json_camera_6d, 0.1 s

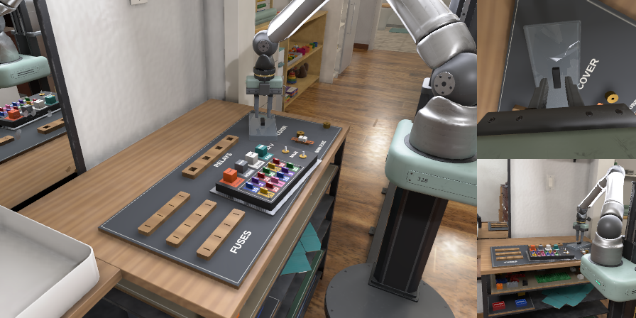R 80 -149 1189, 0 87 49, 100 1 -1, 28. Base. Camera 521, 0 -87 -49
{"arm": {"position": [0.080, -0.149, 1.189], "rotation": [0.015, -0.491, 0.871, 1.000, 0.009, -0.013], "gripper": 0.028}, "base": [0.000, 0.000, 0.000]}

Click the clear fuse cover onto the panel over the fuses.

{"arm": {"position": [0.080, -0.140, 1.195], "rotation": [0.016, -0.491, 0.871, 1.000, 0.009, -0.013], "gripper": 0.028}, "base": [0.000, 0.000, 0.000]}
